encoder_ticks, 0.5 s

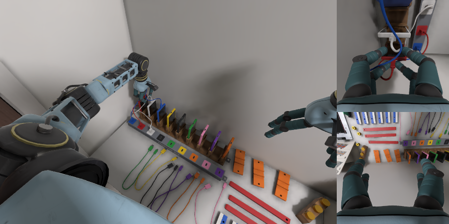R joints 94 36 -80 102 -84 101 157, 452 -110 427, 0 0 -100, 0 100 0, 112, tips 19 -66 131, 19 66 131, -19 66 131, -19 -66 131. L joints 39 48 -32 59 52 -81 -3, 533 487 173, 9 6 -99, -100 0 -9, 27, tips 19 24 131, 19 -19 131, -19 -11 129, -19 12 130. Torso joints 878. Base. Camera 116 44 773, 52 36 -78, 57 -82 0
3117,2455,1133,3210,1088,3197,3836,112,19,-66,131,19,66,131,-19,66,131,-19,-66,131,2491,2590,1685,2725,2638,1129,2012,27,19,24,131,19,-19,131,-19,-11,129,-19,12,130,878,0,0,2048

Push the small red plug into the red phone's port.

3118,2453,1133,3207,1088,3197,3835,112,19,-66,131,19,66,131,-19,66,131,-19,-66,131,2508,2575,1676,2694,2634,1121,2001,27,19,24,131,19,-18,131,-19,0,124,-19,0,124,878,0,0,2048
